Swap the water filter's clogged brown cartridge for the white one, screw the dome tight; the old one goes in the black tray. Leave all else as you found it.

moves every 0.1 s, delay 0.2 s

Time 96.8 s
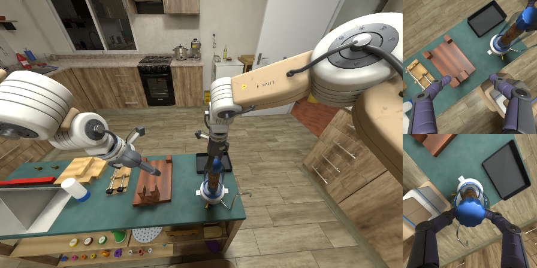C540 R513608332500600500555500583045t500470645i500531646e553511300 L454593318520592534587500451073t500546646i500455647e399499273

R502499500500502500500t500499500i500500501
R502499500500505500500t500497500i500502500
R502499499500517500500t500496500i500505500
R501500499501532500500t500493500i500508500
R501499499501544500500t500493500i500508500
R501499498500552500500i500504500
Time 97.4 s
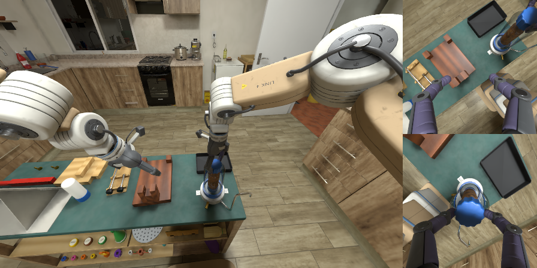C540 R513608332500600500564500577051t500466646i500533646e554512300 L454593318520592534587500451073t500546646i500455647e399499273

R501498499500555500500t500499500
R501499499500555500500
R501499498500555500500
R501499498500556500500
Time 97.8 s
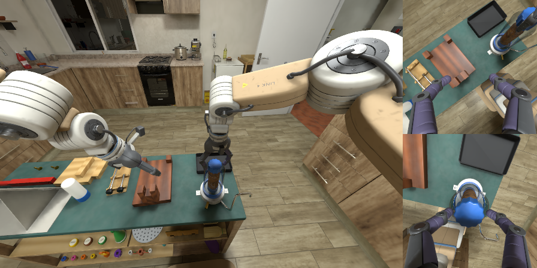C540 R513608332500600500598500518064t500459646i500540646e555516302 L454593318520592534587500451073t500546646i500455647e399499273

R501499498500556500500e499507502
R501499499500556500500
R500499499500556500500e497502500
R501499498500555500500e496498499
